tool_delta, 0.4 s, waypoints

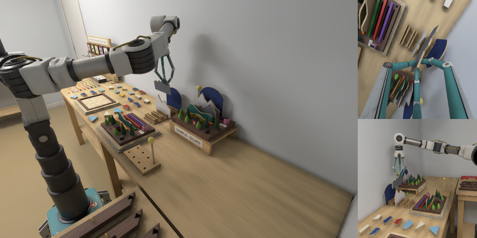R -84 314 1021, 5 100 4, 76 -7 64, 12, tips 0 -8 199, 13 6 199, -14 6 200. Base. Camera 554, -1 48 88, 100 2 0

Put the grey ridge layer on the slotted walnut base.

R500386457504500500488t500510497i496492497m505493498 B500500500
